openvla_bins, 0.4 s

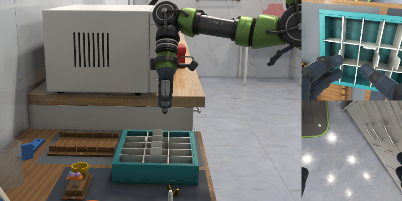R 494 -105 1504, -28 86 42, -77 -47 43, 126, tips 0 -75 146, 12 74 147, -12 74 147. L 39 12 1171, -2 93 37, -5 37 -93, 24, tips 0 21 145, 12 -20 146, -12 -20 146. Base. Camera 470, 1 -97 -25

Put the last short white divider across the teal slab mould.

done
